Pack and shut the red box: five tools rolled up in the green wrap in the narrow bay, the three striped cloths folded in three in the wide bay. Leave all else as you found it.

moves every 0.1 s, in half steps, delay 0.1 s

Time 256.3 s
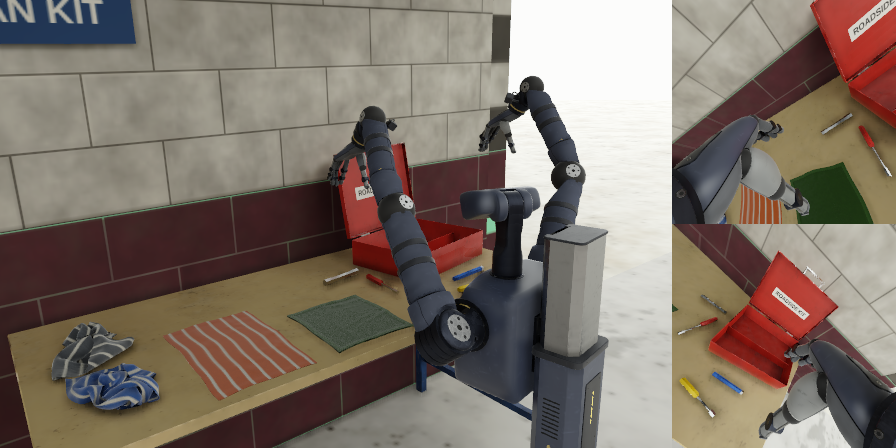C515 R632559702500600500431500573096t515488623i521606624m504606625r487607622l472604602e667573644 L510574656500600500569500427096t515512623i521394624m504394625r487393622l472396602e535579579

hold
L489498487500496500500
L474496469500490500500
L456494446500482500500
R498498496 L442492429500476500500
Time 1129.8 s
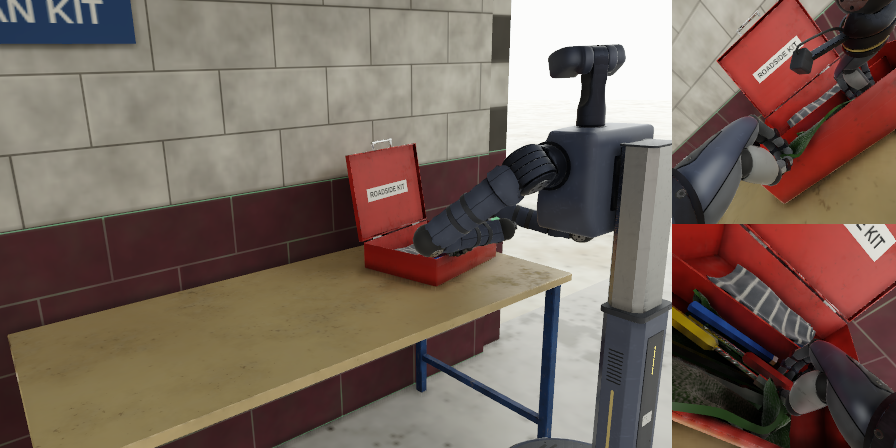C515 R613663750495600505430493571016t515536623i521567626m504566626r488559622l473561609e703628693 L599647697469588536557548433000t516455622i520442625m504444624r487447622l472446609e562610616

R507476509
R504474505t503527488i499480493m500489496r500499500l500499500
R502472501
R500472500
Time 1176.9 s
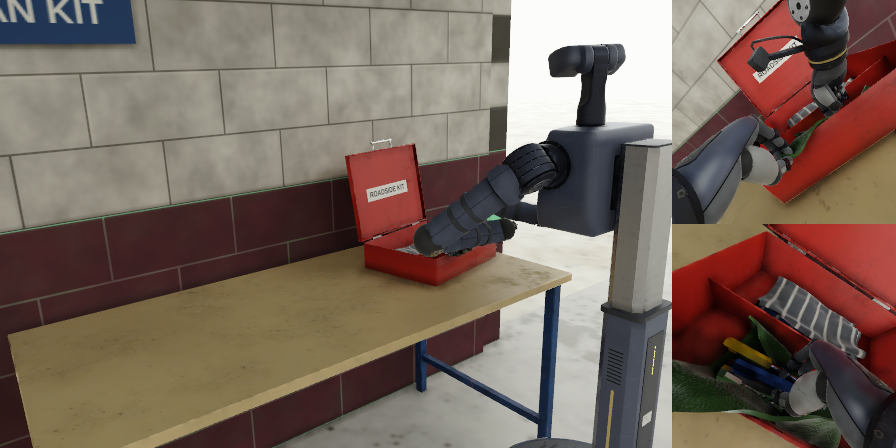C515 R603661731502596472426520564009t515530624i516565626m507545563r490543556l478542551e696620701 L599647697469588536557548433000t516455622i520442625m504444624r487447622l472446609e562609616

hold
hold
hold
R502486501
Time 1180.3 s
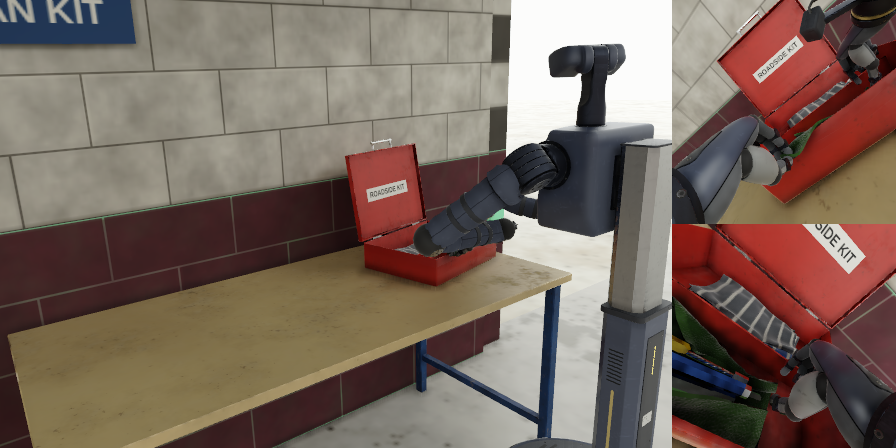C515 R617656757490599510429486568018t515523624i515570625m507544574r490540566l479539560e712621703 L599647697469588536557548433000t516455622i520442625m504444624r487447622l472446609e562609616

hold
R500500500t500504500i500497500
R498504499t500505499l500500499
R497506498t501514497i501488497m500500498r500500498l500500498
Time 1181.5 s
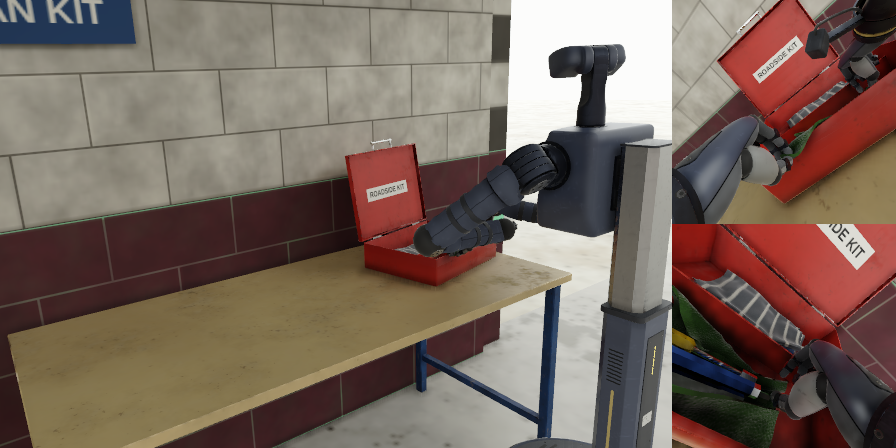C515 R615660756489599510428485568012t515528624i515567626m506544574r490540566l479539560e711622702 L599647697469588536557548433000t516455622i520442625m504444624r487447622l472446609e562610616

R498506496
R498504499
hold
hold
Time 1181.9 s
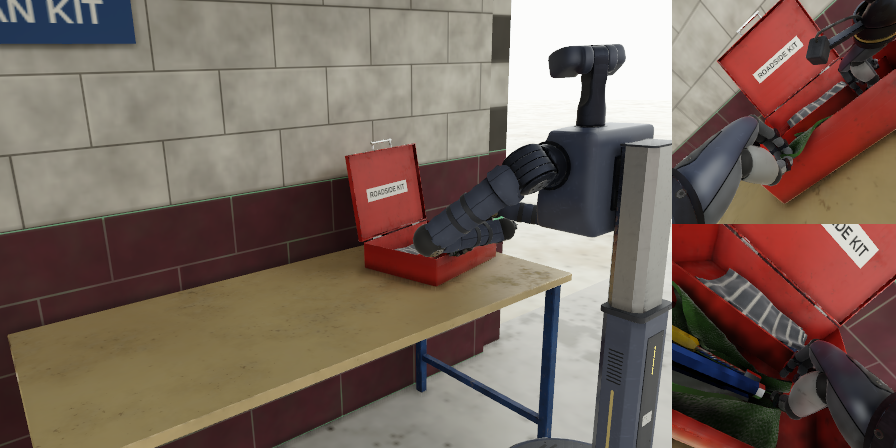C515 R615662756489599510428485568012t515528624i515567626m506544574r490540566l479539560e711622702 L599647697469588536557548433000t516455622i520442625m504444624r487447622l472446609e562609616

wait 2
Rt500502501i500497500
Rt500504501i500494500
Rt500505500i500494500
Rt500506500i501494500
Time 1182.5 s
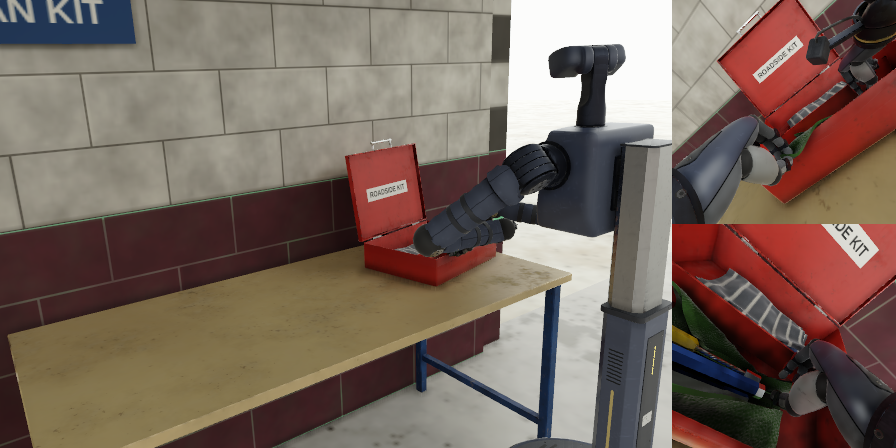C515 R615662756489599510428485568008t515530625i515563626m506544574r490540566l479539560e711622702 L599647697469588536557548433000t516455622i520442625m504444624r487447622l472446609e562609616

Rt500506500i501494500
Rt500505500i501494500
Rt500506500i501494500
Rt500506499i501494499
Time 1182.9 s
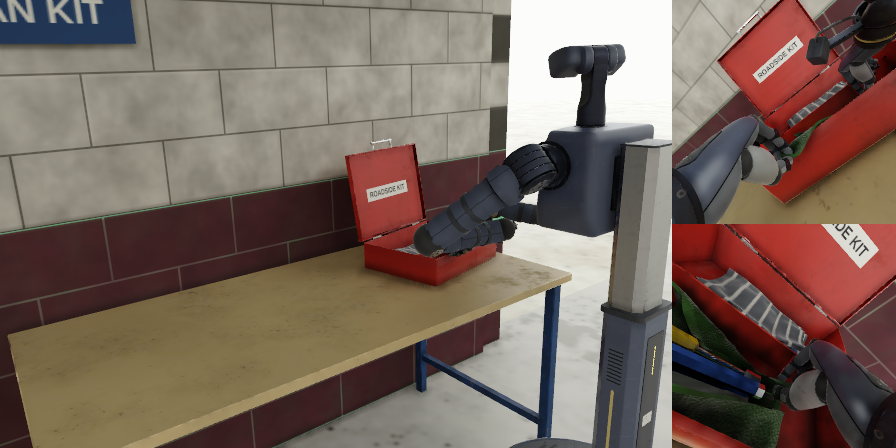C515 R615662756489599510428485568000t515537625i516556626m506544574r490540566l479539560e711622702 L599647697469588536557548433000t516455622i520442625m504444624r487447622l472446609e562609616

Rt500506499i501493498
Rt500508499i501492498
Rt500507498
Rt501514495i502485495m500500497r500500498l500500498
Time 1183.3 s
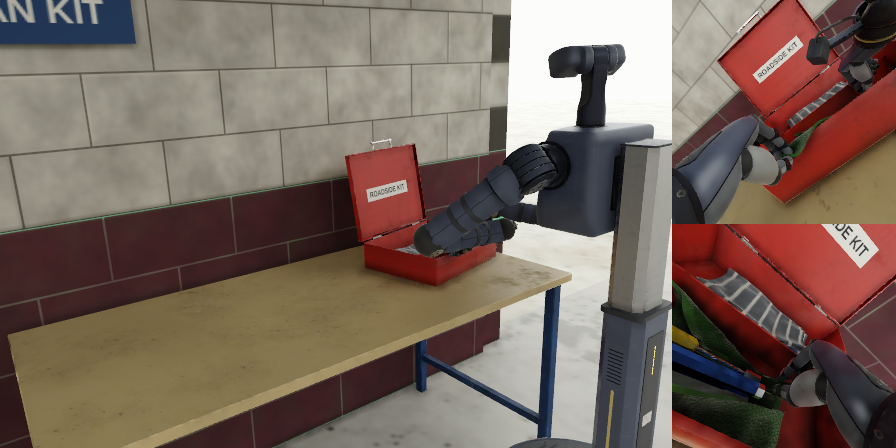C515 R615662756489599510428485568000t515539626i517555627m506544574r490540566l479539560e711622702 L599647697469588536557548433000t516455622i520442625m504444624r487447622l472446609e562609616

Rt501521492i503478492r500500497l501500497
Rm500500497r500500497
Rm500500497r500500497l501501497
Ri502479491m500500497r500500497
Rm500500497r500500497l500500498
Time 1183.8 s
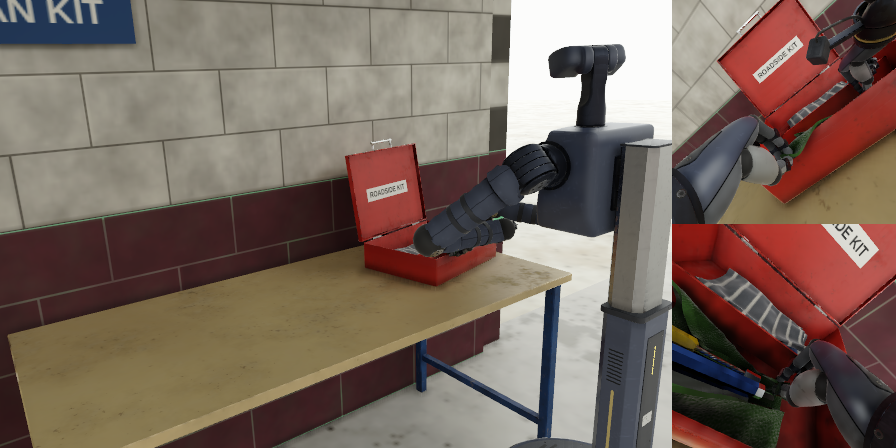C515 R615662756489599510428485568000t517539625i518554626m506544570r490540562l479539556e711622702 L599647697469588536557548433000t516455622i520442625m504444624r487447622l472446609e562609616

Rm500500497r500500497l500500498
Rt501521492m500500497l500500498
Rm500500497r500501497l500501498
Rm500500497l500501498
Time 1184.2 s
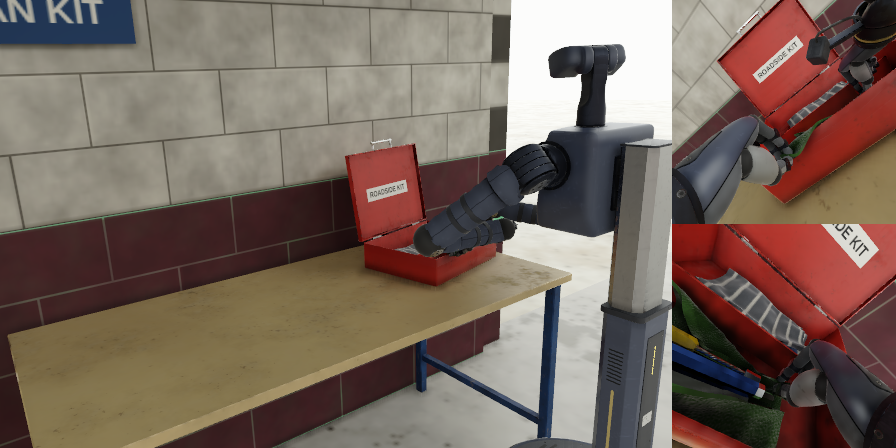C515 R615662756489599510428485568000t516539625i517554626m506544566r490540559l479540553e711622702 L599647697469588536557548433000t516455622i520442625m504444624r487447622l472446609e562609616

Rm500501498
Rr499501499l500501499
Rm500501499
Rt501515494i502485494m500500501r500501501l500500501
Rt500501498i500500499m500499506r500498503l501499504
Rt499489499i498514500m500499510r500499505l501498507
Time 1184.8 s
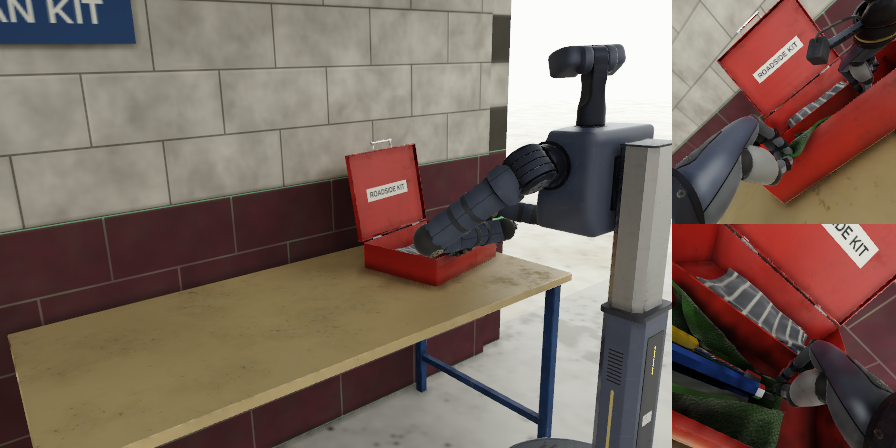C515 R615662756489599510428485568000t516539625i517554626m506545563r490541557l478541551e711622702 L599647697469588536557548433000t516455622i520442625m504444624r487447622l472446609e562609616

Rt499486499i498514499m500499509
Rt499487500i498513499m500499504r500500503l500499504
Rt500494500i499505499m500500502r500500502
Rt500499500i500501500r500500502
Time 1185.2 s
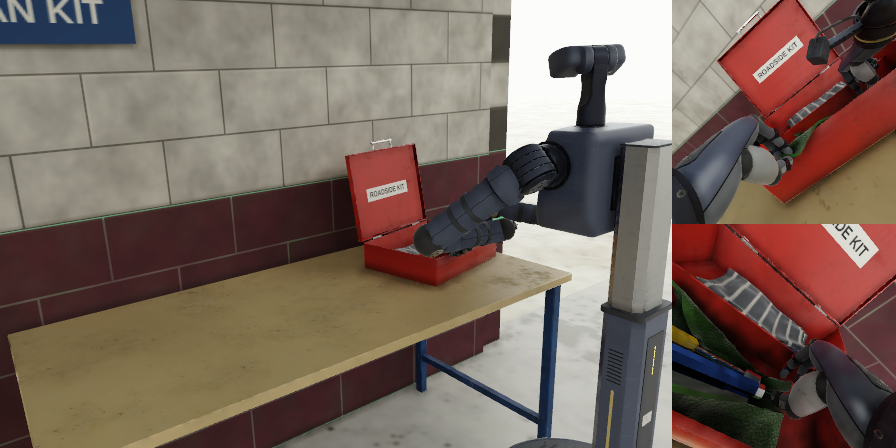C515 R615662756489599510428485568014t515526624i515567625m506543574r490540562l479539558e711622702 L599647697469588536557548433000t516455622i520442625m504444624r487447622l472446609e562609616

Rr500500502
Rr500500502
Rr500500502
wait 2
R502500501
R502500504
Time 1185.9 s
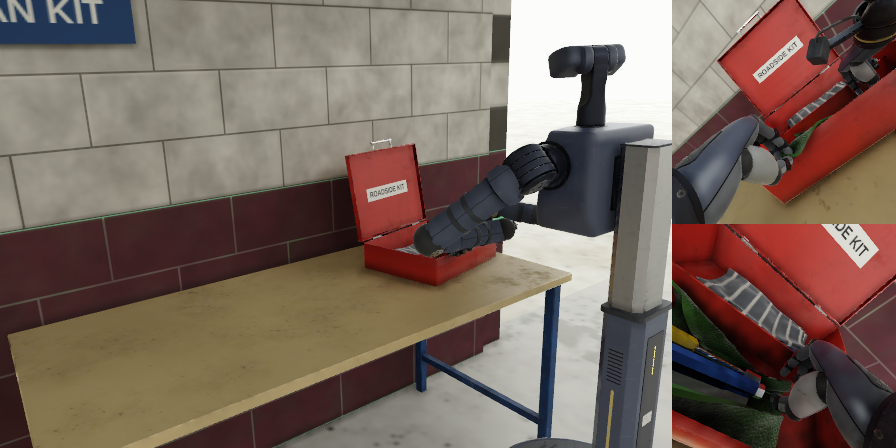C515 R615662756489599510428485568016t515525624i515569625m506543574r490540566l478539559e711622702 L599647697469588536557548433000t516455622i520442625m504444624r487447622l472446609e562609616

R506502506
R508502507
R509502508
R506506506
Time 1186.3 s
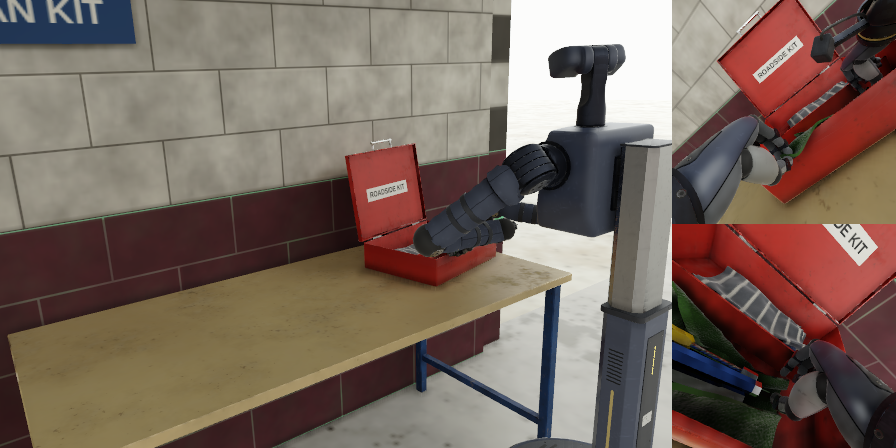C515 R616662757489599510429485568016t515525624i515569625m506543574r490540566l478539559e711622702 L599647697469588536557548433000t516455622i520442625m504444624r487447622l472446609e562609616

R502510501
R498510499
R498510499
R500510500
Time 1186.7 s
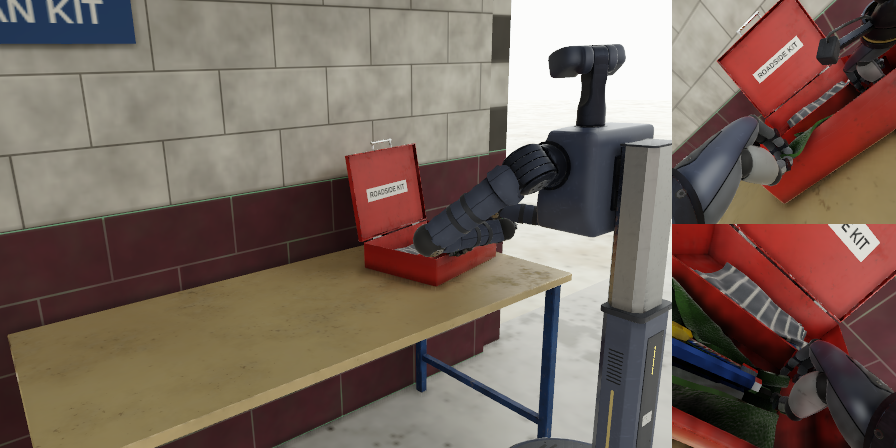C515 R616664758489599510429485568016t515525624i515569625m506543574r490540566l478539559e712622702 L599647697469588536557548433000t516455622i520442625m504444624r487447622l472446609e562609616

R501510498
hold
hold
R500500500t502500501
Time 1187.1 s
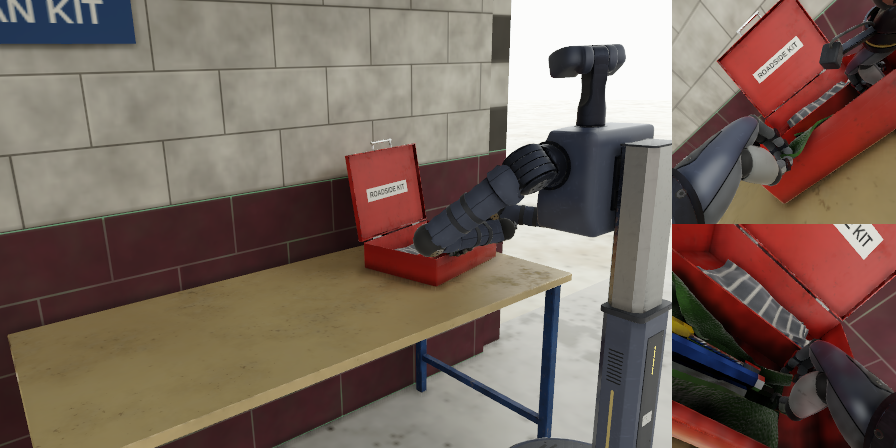C515 R616666758489599510428485568016t514525624i515569625m506543574r490540566l478539559e712622701 L599647697469588536557548433000t516455622i520442625m504444624r487447622l472446609e562609616

hold
hold
R503500499t501506500i500495500
R504500500t501507500
Rt500507500i500495500
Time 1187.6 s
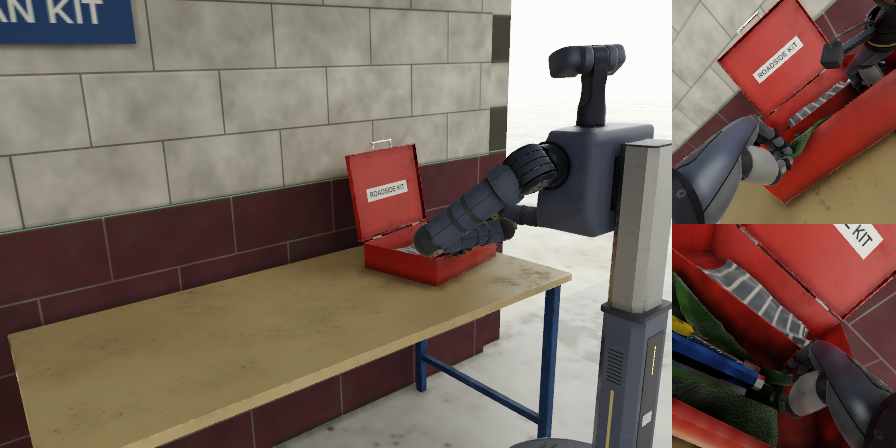C515 R617666758489599510428485568012t515528625i515566625m506543574r490540566l478539559e712622701 L599647697469588536557548433000t516455622i520442625m504444624r487447622l472446609e562609616

Rt500506500i500495500
Rt499506499i500495500
Rt500506499i501495500
Rt500505500i501494500
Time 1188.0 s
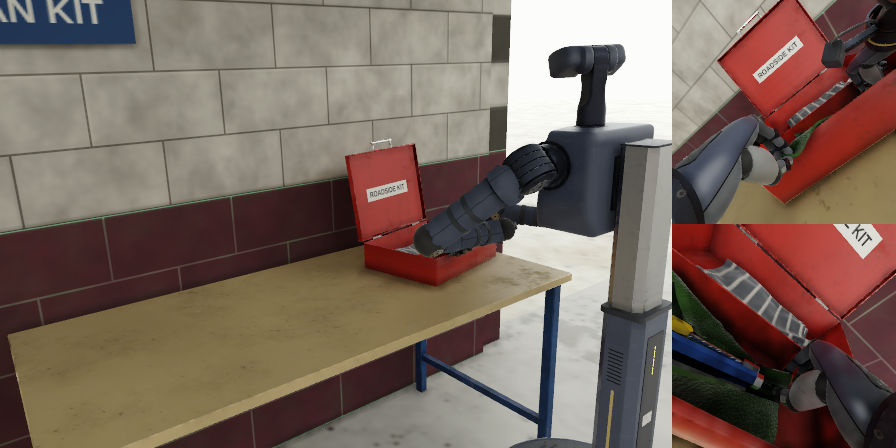C515 R617666758489599510428485568001t515536624i515560626m506544574r490540566l478539559e712622701 L599647697469588536557548433000t516455622i520442625m504444624r487447622l472446609e562609616

Ri500495500
Rt500504500i500494500
Rt500506499i501494499
Rt500507499i501492498
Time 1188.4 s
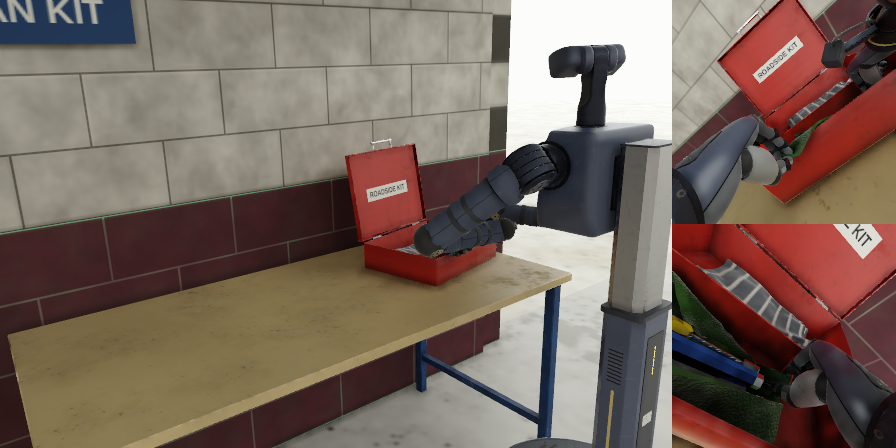C515 R617666758489599510428485568000t515539625i516556627m506544574r490540566l478539559e712622701 L599647697469588536557548433000t516455622i520442625m504444624r487447622l472446609e562609616

Rt500506499i501495499
Rt500506498i501492498
Rt500502498i501495498
Rt500497498i500503499
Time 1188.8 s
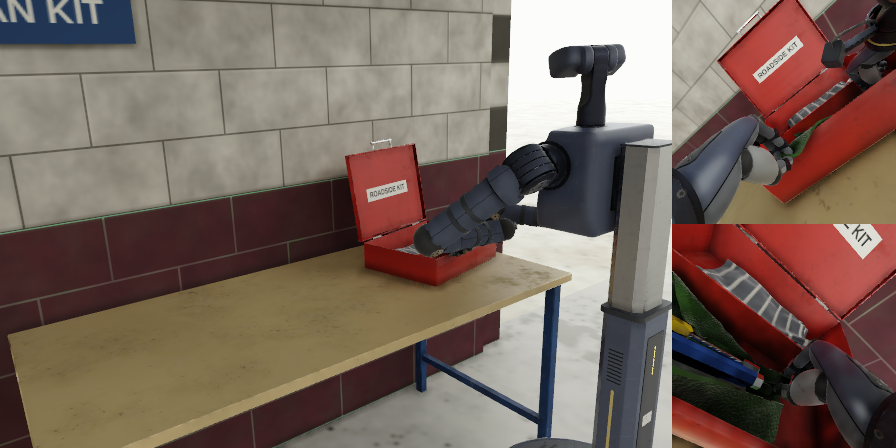C515 R617666758489599510428485568000t515539626i516555627m506544574r490540566l478539559e712622701 L599647697469588536557548433000t516455622i520442625m504444624r487447622l472446609e562609616

Rt500494499i499508500
Rt500494499i499512500
Ri499508499
Rt500498500i500502499
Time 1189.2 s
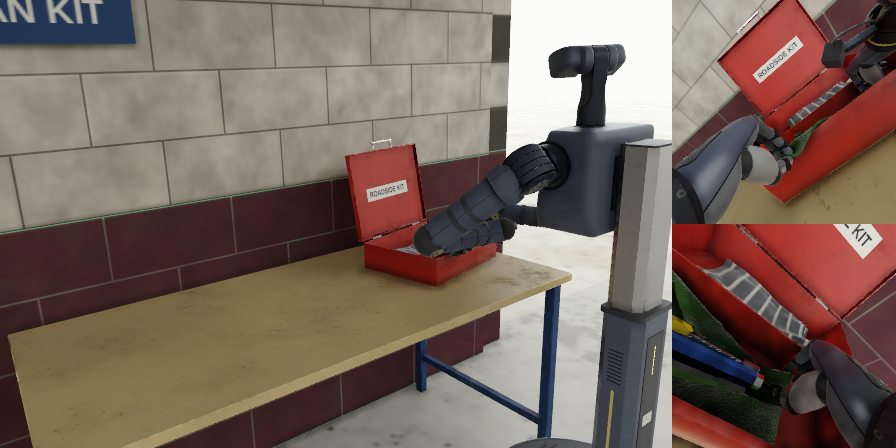C515 R617666758489599510428485568006t515532624i515563626m506544574r490540566l478539559e712622701 L599647697469588536557548433000t516455622i520442625m504444624r487447622l472446609e562609616

hold
Rt500501500
Rt500506499i500496499m500500499r500500499
Rt501510498i501492498m500500497r500500497l501500497
Rt501509498i501492498
Rt501505499i501496499m500500497r500500497
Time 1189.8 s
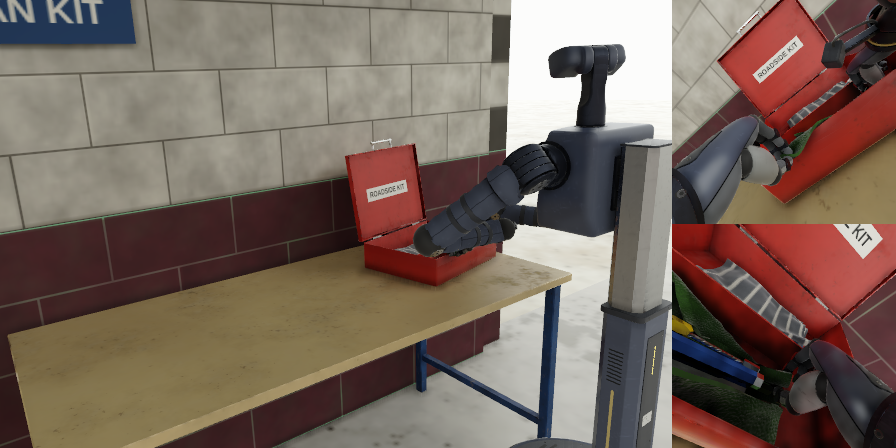C515 R617666758489599510428485568000t515536623i516559624m506544573r490540565l479539558e712622701 L599647697469588536557548433000t516455622i520442625m504444624r487447622l472446609e562609616

Rt500501500i500499500m500500497r500500497l501500498
Rt500499500i500501500m500500497l500500498
Rt499498501i499502501m500500497r500501498l500501498
R498494499t499498501m500500499r500502500l500501500
R494488499t499498501i499502501m500500501r500501501l500500501
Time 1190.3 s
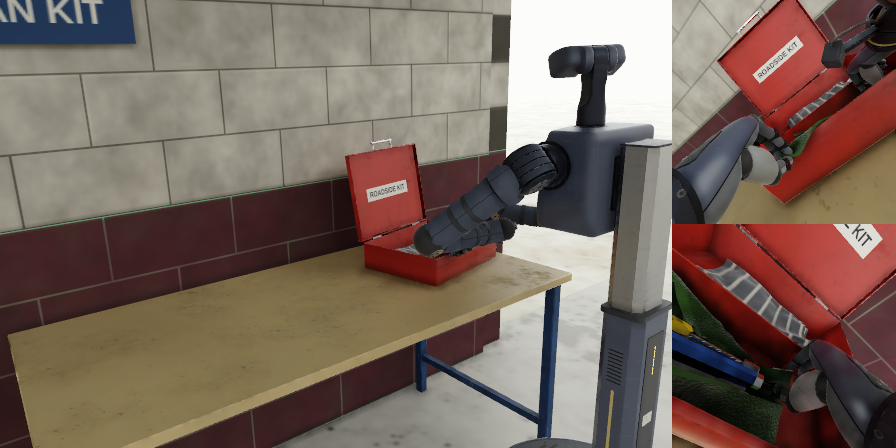C515 R617666758489599510428485568000t516538623i516558624m506544568r490540561l479539555e712622701 L599647697469588536557548433000t516455622i520442625m504444624r487447622l472446609e562609616

R492486498t500499500m500500502r500500502l500500502
R491490495m500500503r500500502l500500502
R489492491t500495500i500503500m500500505r500499505l500499504
R490494489m500499504r500499503
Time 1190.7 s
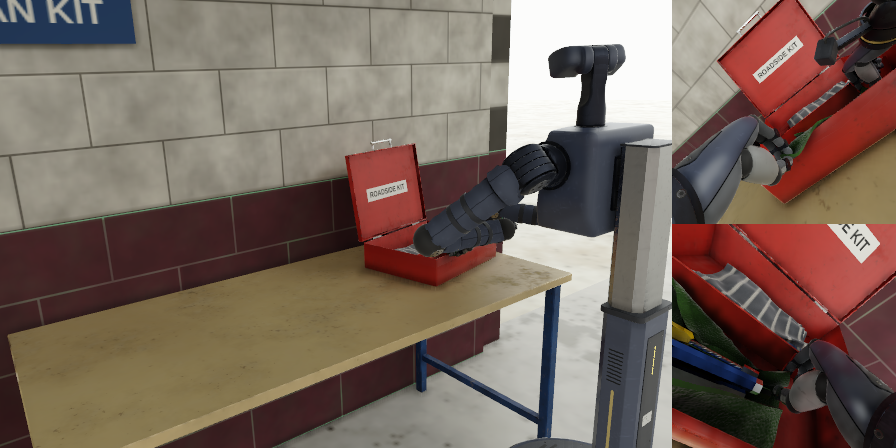C515 R616664757489599510429485568000t515536624i516560625m507544570r490541562l479540556e711622702 L599647697469588536557548433000t516455622i520442625m504444624r487447622l472446609e562609616

Rm500500502r500500502l500500502
R499500497m500500501
R500500500
Rt500499501
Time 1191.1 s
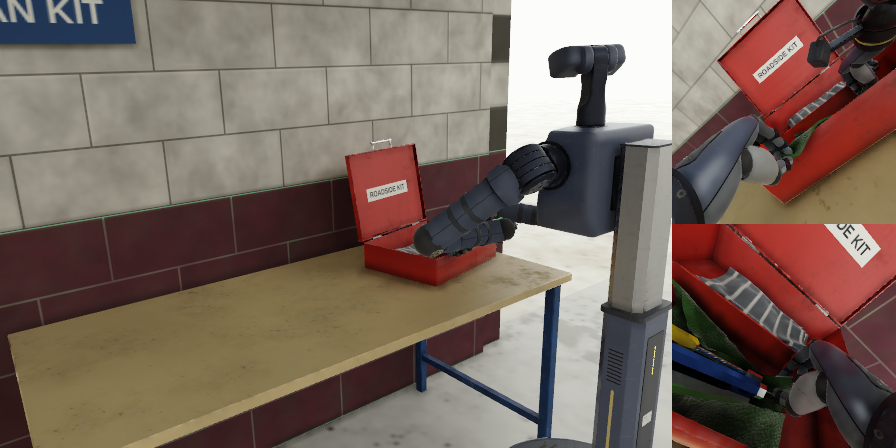C515 R614663756489599510428485568006t515532624i516562625m507543574r490540566l478539559e710622701 L599647697469588536557548433000t516455622i520442625m504444624r487447622l472446609e562609616

R500498500
R500494500498500499500t500499501
R499492502
R499488502499500497500
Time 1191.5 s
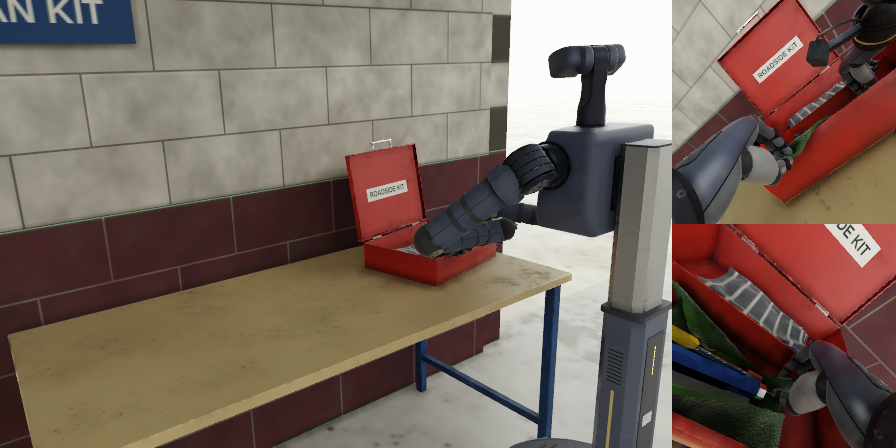C515 R614662756490599510428486568006t515531625i516562625m507543574r490540566l478539559e710622702 L599647697469588536557548433000t516455622i520442625m504444624r487447622l472446609e562609616

R500488500498500496500t500500499
R500488500497500498500
R499488502497500498500
R499488502498500496500
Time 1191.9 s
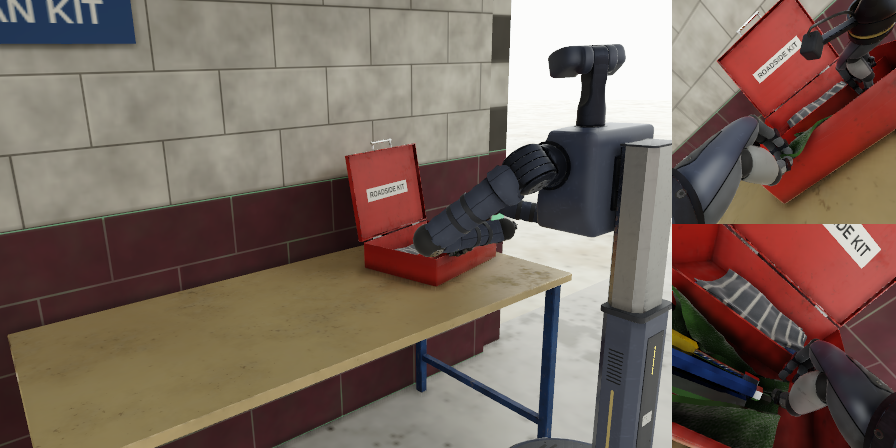C515 R614660756491599508428488569007t515531624i516562625m507543574r490540566l478539559e709621703 L599647697469588536557548433000t516455622i520442625m504444624r487447622l472446609e562609616

R497488501498500496500
R498490499
R500492500498500499500
R499494502498500499500
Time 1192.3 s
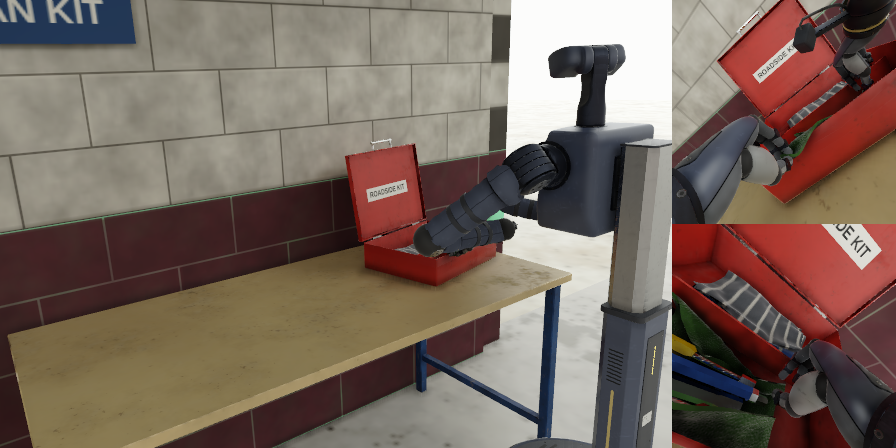C515 R614657756494600506428491569007t515531624i516562625m507543574r490540566l478539559e708620704 L599647697469588536557548433000t516455622i520442625m504444624r487447622l472446609e562609616

hold
R500498500
hold
hold
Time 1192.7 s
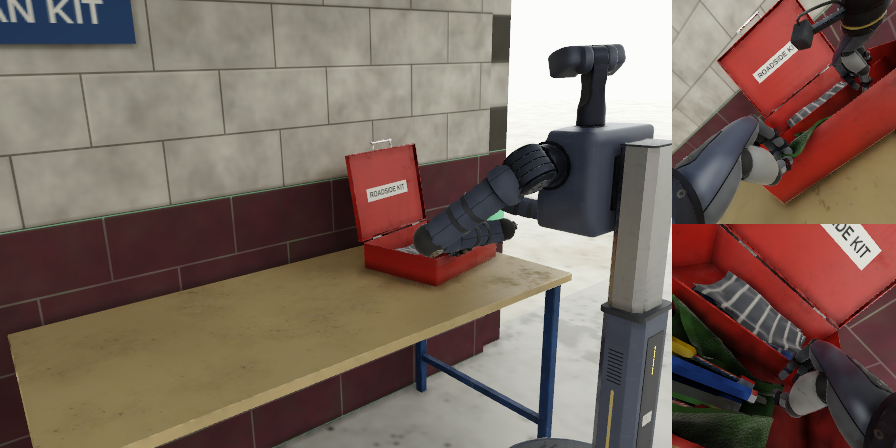C515 R614657756494600506428492569007t515531624i516562625m507543574r490540566l478539559e708620705 L599647697469588536557548433000t516455622i520442625m504444624r487447622l472446609e562609616

R501504498
R501508498502500501500
R501512498503500502500
R500514500504500505500
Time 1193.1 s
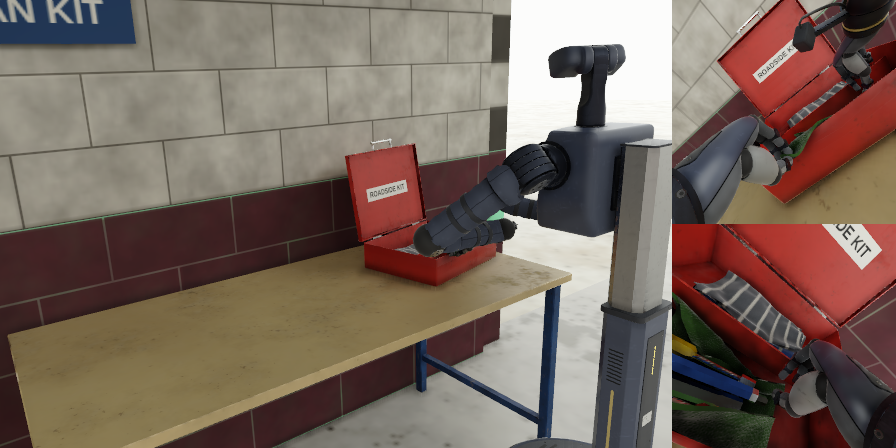C515 R614658756494600506428491569007t515531624i516562625m507543574r490540566l478539559e708620704 L599647697469588536557548433000t516455622i520442625m504444624r487447622l472446609e562609616

R501516498
R503516499502500504500
R500512500504500505500
R500510500
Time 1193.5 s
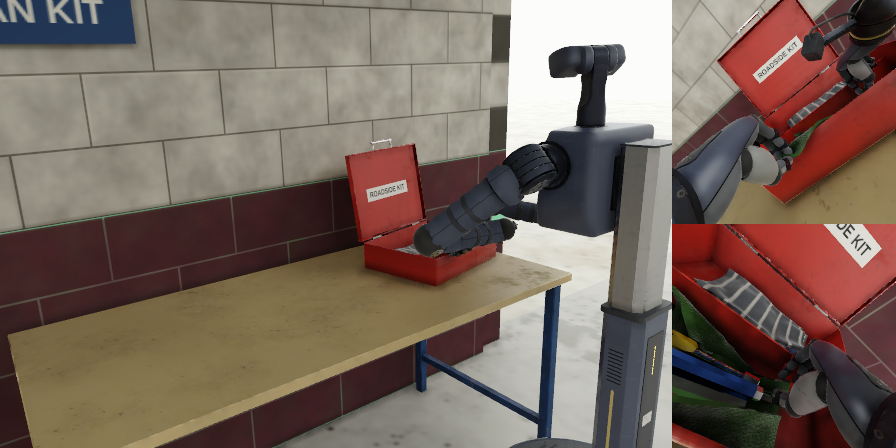C515 R614661756491599509428487569007t515531624i516562625m507543574r490540566l478539559e709622703 L599647697469588536557548433000t516455622i520442625m504444624r487447622l472446609e562609616

R501508498502500501500
R501506498502500501500
hold
hold
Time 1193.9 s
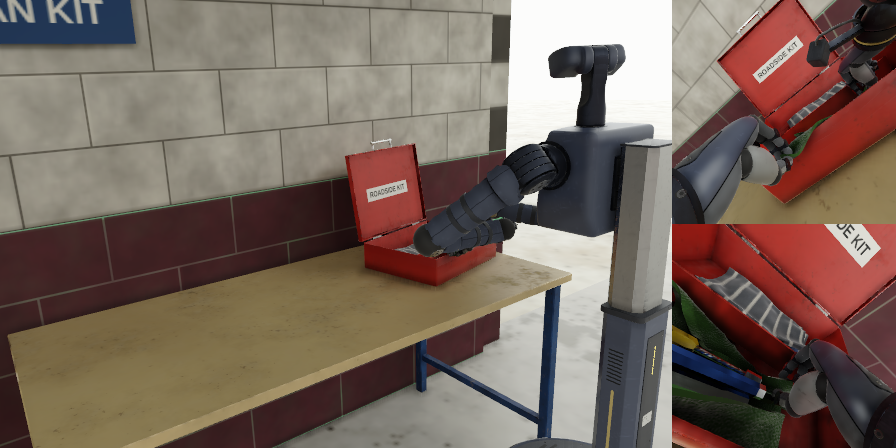C515 R614663756489599510429485568007t515531624i516562625m507543574r490540566l478539559e710622701 L599647697469588536557548433000t516455622i520442625m504444624r487447622l472446609e562609616

hold
Rt501503500i500498500
Rt500504500i500497500
hold
Rt500503500i500497500
